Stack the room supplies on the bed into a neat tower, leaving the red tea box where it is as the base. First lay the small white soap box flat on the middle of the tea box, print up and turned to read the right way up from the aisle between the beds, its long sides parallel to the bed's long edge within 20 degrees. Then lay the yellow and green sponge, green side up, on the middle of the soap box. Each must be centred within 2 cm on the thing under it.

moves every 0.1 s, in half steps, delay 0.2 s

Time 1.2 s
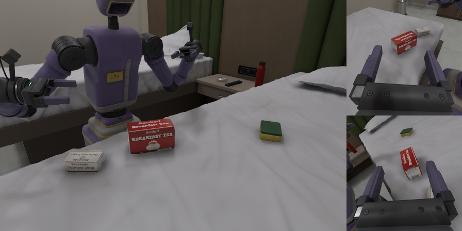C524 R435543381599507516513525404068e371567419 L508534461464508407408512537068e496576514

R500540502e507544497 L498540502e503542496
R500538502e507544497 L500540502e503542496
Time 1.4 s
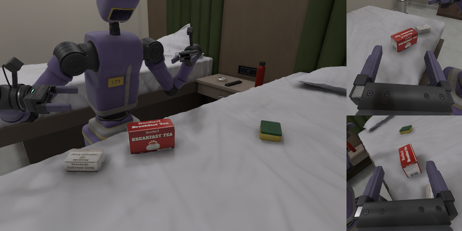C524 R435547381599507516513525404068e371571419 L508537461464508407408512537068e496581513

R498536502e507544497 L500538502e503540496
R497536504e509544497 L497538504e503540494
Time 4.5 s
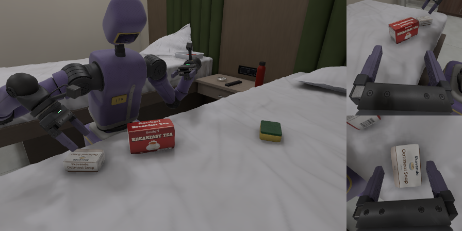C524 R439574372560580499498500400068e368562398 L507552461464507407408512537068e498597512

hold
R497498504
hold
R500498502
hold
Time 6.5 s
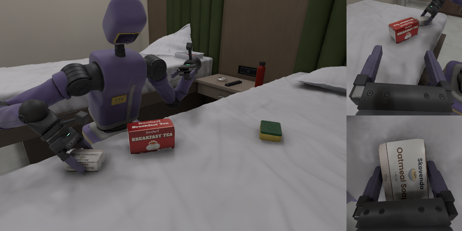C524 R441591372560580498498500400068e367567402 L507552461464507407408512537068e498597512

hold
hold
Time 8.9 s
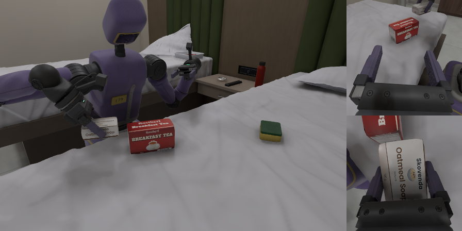C524 R454568380557581516528499404060e375542388 L507552461464507407408512537068e498597512

R584492553501464496500
R575508547503468496500
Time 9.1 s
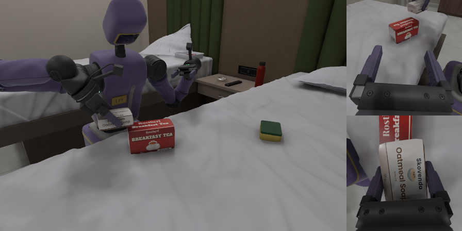C524 R464564385554581524541500409060e383530385 L507552461464507407408512537068e498597512

R560522539502474498500
R540526527500484498500
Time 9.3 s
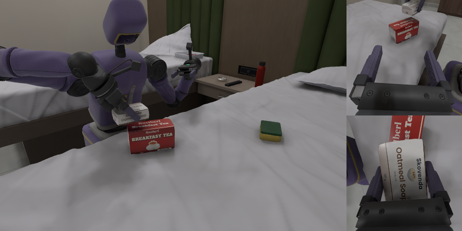C524 R473563391550580531553499415060e393523382 L508552461464507407408512537068e498597512

R520526515500492498500
R507522507
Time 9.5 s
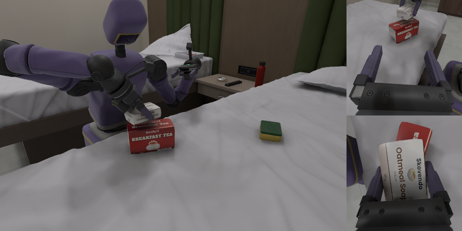C524 R480566395547580537562500421060e402521381 L508552461464507407408512537068e498597512

R500516502
R498508500
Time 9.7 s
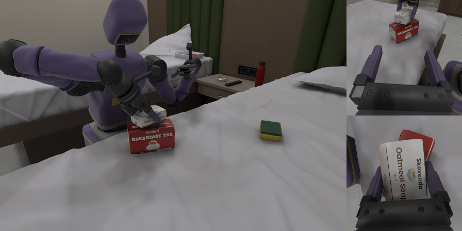C524 R483569397546580539564500423060e406521380 L508552461464507407408512537068e498597512

hold
hold
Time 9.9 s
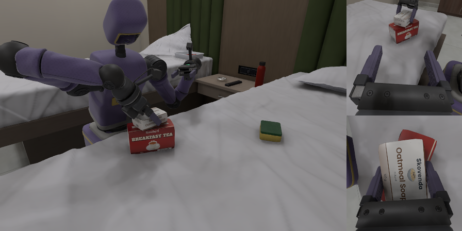C524 R483571397546580539564500424060e406521379 L508552461464507407408512537068e498597512

hold
R498500502498500500510 L509498495
R498498502 L522498488502500498500
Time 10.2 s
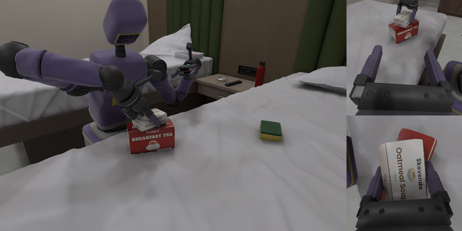C524 R483571397546580539564500423060e406522379 L508552461464507407408512537068e498597512

R496488499500500500500 L543500473507500497500
R494476499 L559504461513496496500
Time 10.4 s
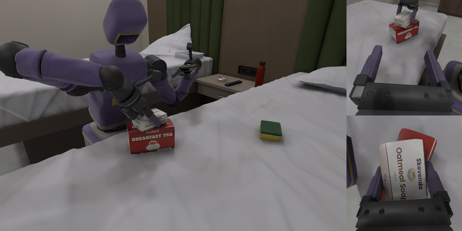C524 R483571397546580538564499423062e406521379 L508552460464507407408512537068e499597512

R492458497 L564508458519486495500
R483446491 L560512457523478496500
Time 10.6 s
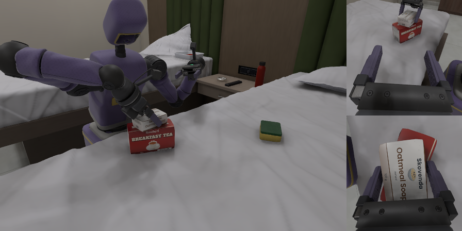C524 R483570397546580538564499423068e406521379 L513552458464510407408512538068e503595512

R457446481 L551514462521470497500
R430456472 L544514469516466499500
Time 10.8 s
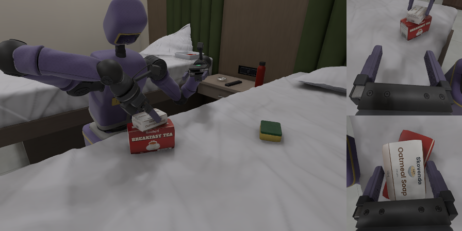C524 R483566397546580538564500423068e405520380 L520553453467517407407511535068e508591513

R414470467 L537512474514464498500
R409480464 L537514474514464498500
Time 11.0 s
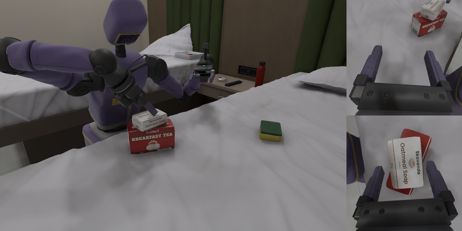C524 R479560394546580538564499423068e400520382 L527555448477525406404509526068e511588514

R407486464 L537516474514464500500
R409488464 L537516474514464502500
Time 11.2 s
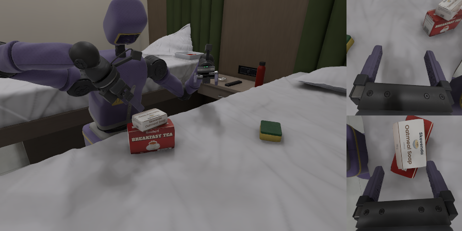C524 R469556391547580538564499423068e392523383 L531557445489530405401509514068e512586515

R418488468 L537516476513464504500
R429488474 L535518475513464504500
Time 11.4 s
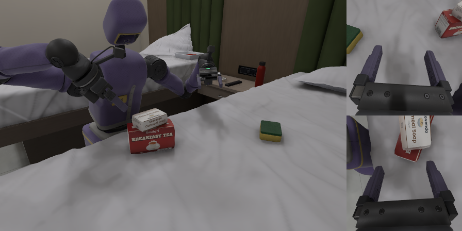C524 R459555387547580538564499423068e384528385 L535559442501536407400508501068e514584516

R450488482 L535518475513464504500
R471490489 L534518477513464504500
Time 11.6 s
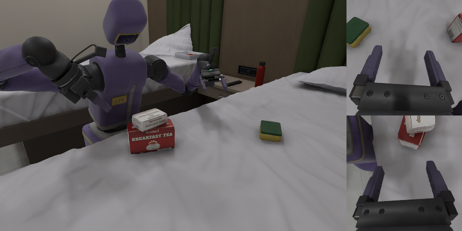C524 R450553383547579538564499423068e379533387 L539561439513541410401506489068e516581517

R487496496 L532520479513466506500
L532520477513466508500
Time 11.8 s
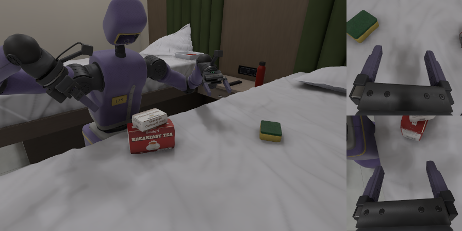C524 R444552380547579538564499423068e377536388 L543563436524546414403505476068e519577517

L530522477513466508500e539432482
L531522483511464508500e534456467
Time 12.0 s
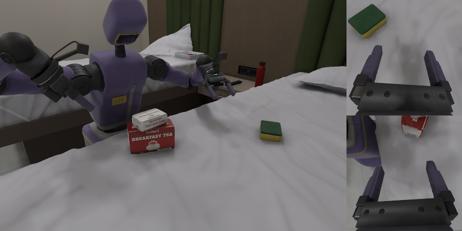C524 R443551380547580538564499423068e376537388 L547565433533551421407505464068e522572517

L533524485511464510500
L529524483511466510500
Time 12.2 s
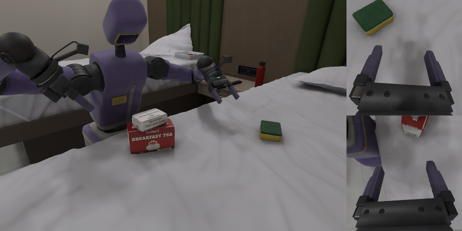C524 R443551380546580538564499423068e376536388 L550568430541556428412504453068e527564515

L528524480508466512500
L526526480508466512500
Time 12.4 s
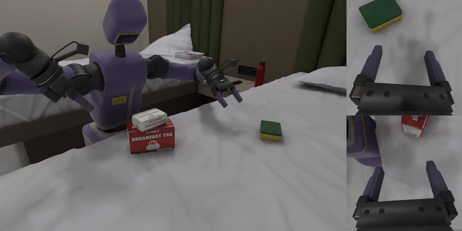C524 R443551380546580538564500423068e376536388 L554571428548560436419503441068e530563510

R497498504 L524528480508466512500
L524528480506466511488
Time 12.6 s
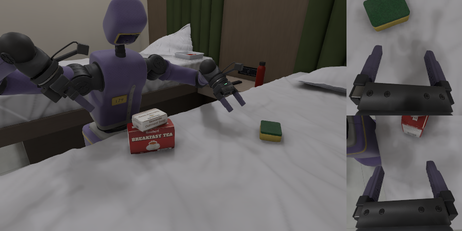C524 R443551380546580538564500423068e376536388 L558573425553565445427502432068e532567502

L523530482505464509500
L523532484503464509500e499508445
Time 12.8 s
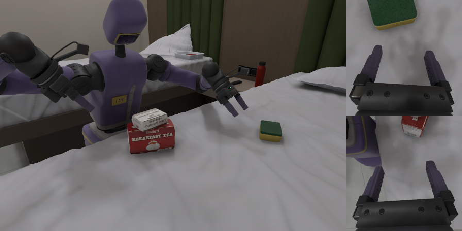C524 R443551380546580538564500423068e376536388 L561577423556569454436501423068e533570494

L521534485501470506500e501500460
L520534487502476502500e499498469
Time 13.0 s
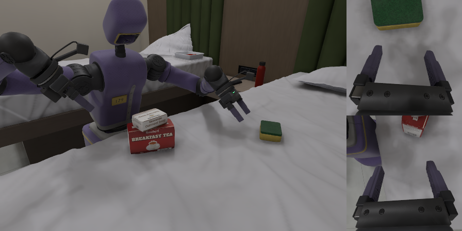C524 R443551380546580538564500423068e376537388 L563580421559572464447500415068e532572488

L516530490500486500500e499498480
L509522493498494500500e500500490
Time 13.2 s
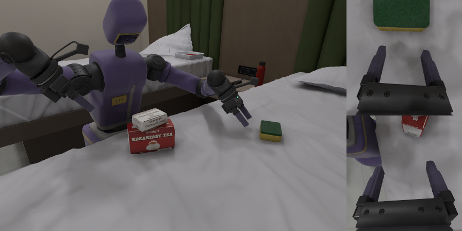C524 R443551380546580538564500423068e376537388 L566584419561574471458500409056e533572484

L504512499e499502494
Le499500494
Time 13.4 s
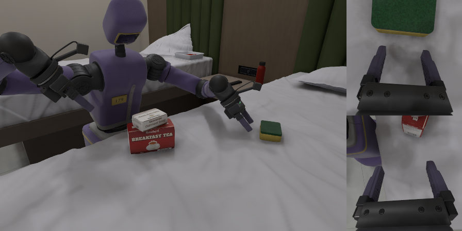C524 R443551380546580538564500423068e376536388 L568588417562574475463500407056e533572482

L500500502500500500500
hold
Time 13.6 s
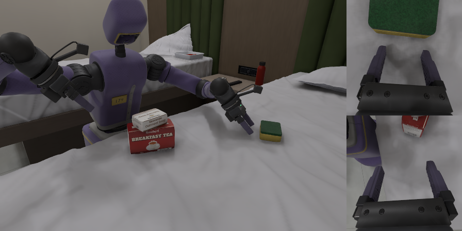C524 R443551380546580539564500423068e376536388 L569589417563574476464500407056e533572482

hold
L506498501
L512500498
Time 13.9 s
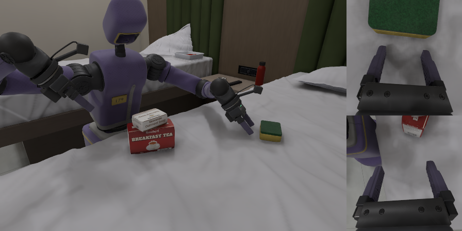C524 R443551380546580539564500423068e376536388 L569590417563574476464500407056e533572482

L517500495
L519500495500498500500
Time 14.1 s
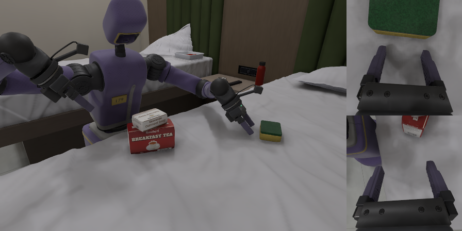C524 R443551380546580539564500423068e376536388 L569590417563574476464500407056e533571482

L513498496500492500500
L507498495500484500500e501492472
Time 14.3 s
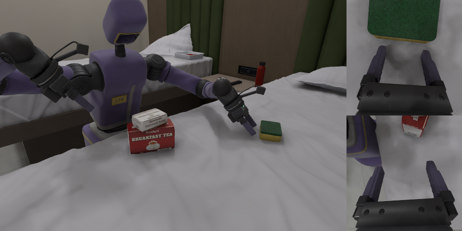C524 R443551380546580539564500423068e376536388 L571590416562574476464500407056e533571481

L508498491500476500500
L508498489500470500500e499484455
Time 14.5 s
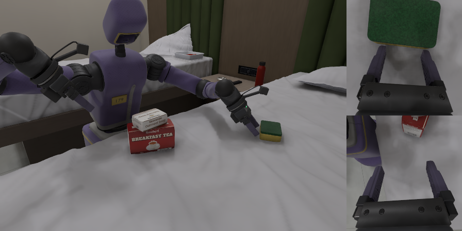C524 R443551380546580538564500423068e376536388 L573590415563574478467500406056e533571479

L508500489500468500500e498478451
L512498490500466500500e493478448
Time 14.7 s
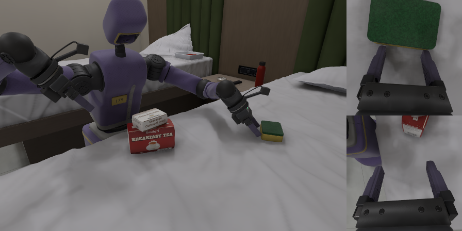C524 R443551380546580538564500423068e376536388 L574590414565575484475500403056e533570475

L512498490500464500500e489476443
L512498492500466498500e487474443
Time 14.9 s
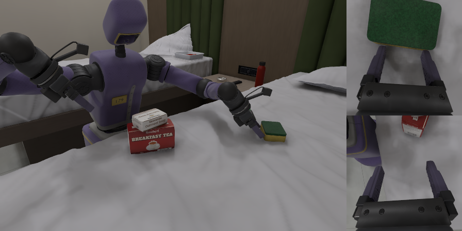C524 R443551380546580538564500423068e376537388 L575590413566575492488500401056e533567470

L511498494500470498500e484474449
L511498496500474500500e482476452
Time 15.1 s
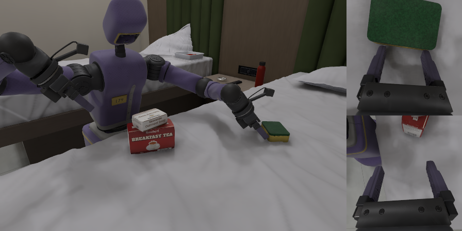C524 R443551380546580538564500423068e376537388 L577590411566575501501500400056e532565465

L510496500498482500500e488478463
L508496503498490500500
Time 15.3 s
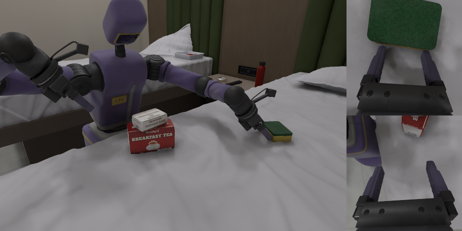C524 R443551380546580538564500423068e376536388 L578590410566574510513501401056e530562459

hold
hold
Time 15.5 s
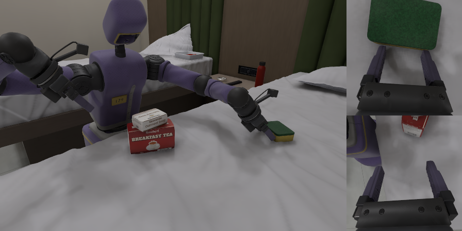C524 R443551380546580539564500423068e376537388 L580590409565574514521500402056e529559456

L499500504500500500500
hold
